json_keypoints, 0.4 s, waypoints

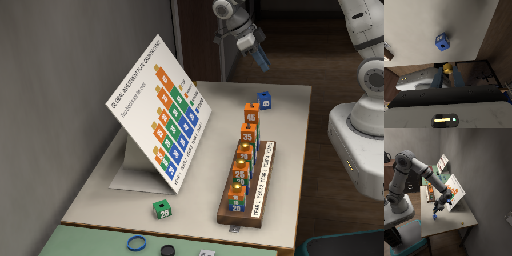R 317 -268 144, -48 15 -87, -31 -95 0, 23. Base. Camera 594 1162 861, -2 -84 -54, -99 8 -8
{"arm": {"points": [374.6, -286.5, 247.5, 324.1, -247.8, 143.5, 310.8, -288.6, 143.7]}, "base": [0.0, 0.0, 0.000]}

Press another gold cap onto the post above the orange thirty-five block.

{"arm": {"points": [419.2, -152.8, 297.0, 365.1, -124.1, 193.3, 358.9, -143.1, 193.2]}, "base": [0.2, 0.0, 0.000]}
